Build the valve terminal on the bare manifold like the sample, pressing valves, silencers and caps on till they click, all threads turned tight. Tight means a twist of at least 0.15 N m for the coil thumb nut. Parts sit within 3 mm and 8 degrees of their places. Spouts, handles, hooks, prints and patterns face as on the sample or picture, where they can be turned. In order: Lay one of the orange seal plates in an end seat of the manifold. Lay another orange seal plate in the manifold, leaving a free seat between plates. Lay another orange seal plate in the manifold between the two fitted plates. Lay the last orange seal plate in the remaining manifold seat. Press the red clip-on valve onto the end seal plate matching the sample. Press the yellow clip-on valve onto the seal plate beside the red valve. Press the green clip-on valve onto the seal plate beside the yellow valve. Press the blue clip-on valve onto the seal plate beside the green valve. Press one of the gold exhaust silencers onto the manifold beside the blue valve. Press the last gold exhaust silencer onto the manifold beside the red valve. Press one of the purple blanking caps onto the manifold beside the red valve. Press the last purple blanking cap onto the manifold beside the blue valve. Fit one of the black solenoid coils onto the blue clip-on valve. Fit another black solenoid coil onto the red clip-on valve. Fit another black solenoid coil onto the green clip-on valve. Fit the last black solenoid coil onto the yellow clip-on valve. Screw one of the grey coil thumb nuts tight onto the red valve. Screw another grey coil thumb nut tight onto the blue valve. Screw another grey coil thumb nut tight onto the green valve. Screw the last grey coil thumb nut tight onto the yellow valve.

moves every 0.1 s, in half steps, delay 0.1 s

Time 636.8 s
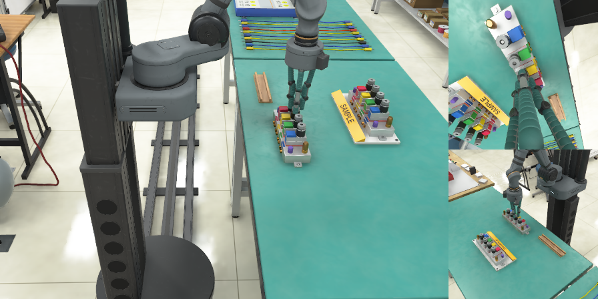C536 R555666534499600500402499478021e522543536

R501498502498602501500
R500498500498604501500
R500498500500604500500
R500498500500604500500
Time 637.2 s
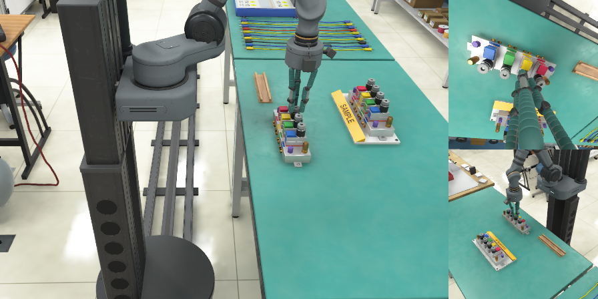C536 R555666534499600500415499552021e522544538

R500498500498604501500
R500498500498604501500
R500500500500488500500
hold
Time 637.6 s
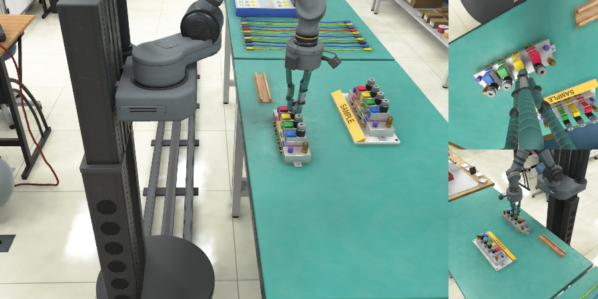C536 R555666534499600500466500594021e520545539

hold
hold
hold
R500500500500514500500
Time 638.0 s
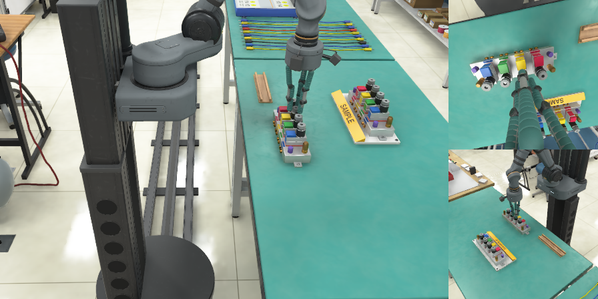C536 R555666534499600500444499583021e521545539

R500500500500528500500
R500500500500524500500
hold
hold
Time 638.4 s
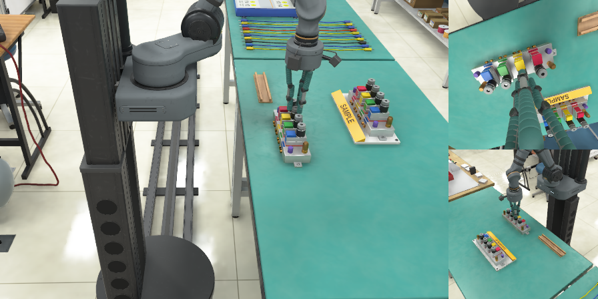C536 R555666534499600500455500589021e521545539

R500500500500504500510
hold
hold
hold
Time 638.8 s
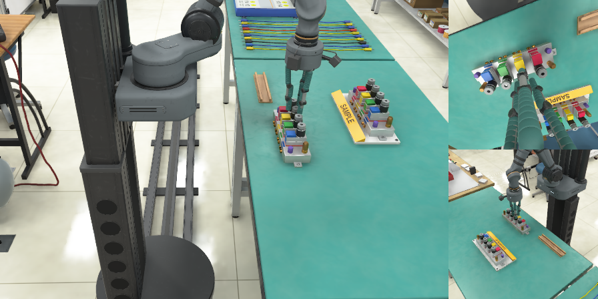C536 R555666534499600500456499590030e521545539

hold
hold
R500480500
R500456500
R500432500
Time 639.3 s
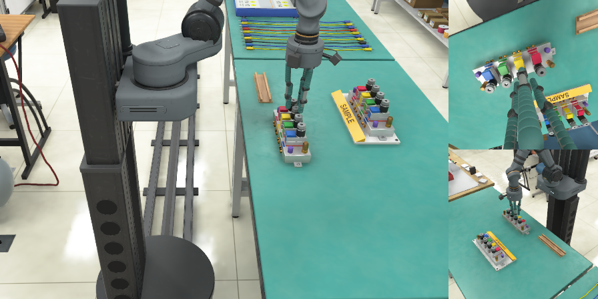C536 R555663534499600500457500590031e520544539

R500420500
R500420500
R500428500
R500440500
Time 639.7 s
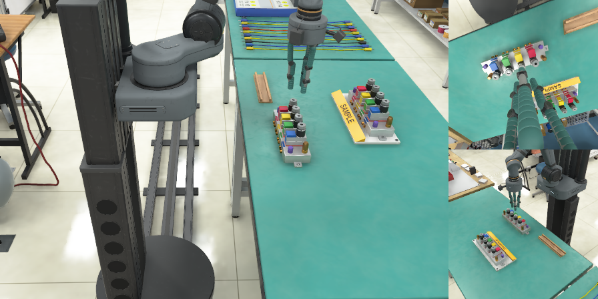C536 R555646534499600500457500590031e509539540

R500456500
R500476500
hold
hold
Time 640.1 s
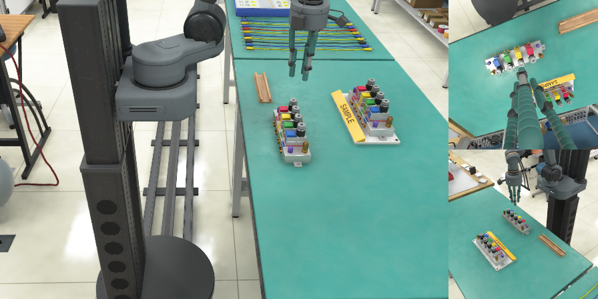C536 R555638534499600500456500590031e503538540

hold
hold
hold
hold
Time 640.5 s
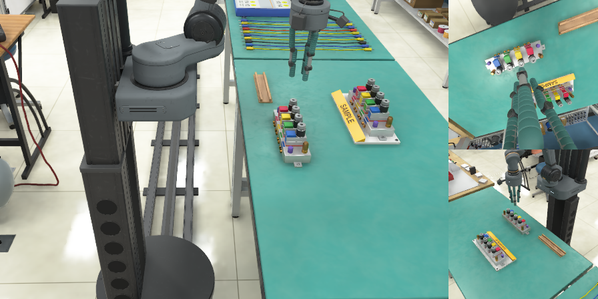C536 R555638534499600500456500590031e504538540

hold
hold
hold
hold
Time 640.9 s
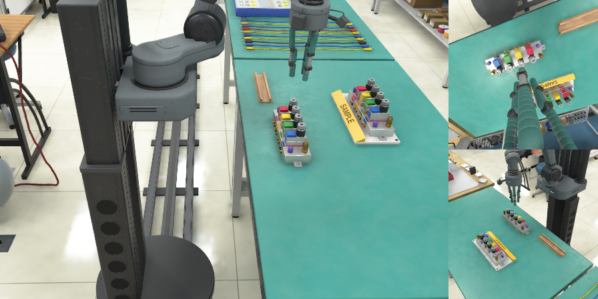C536 R555638534499600500456500590031e504538540

done
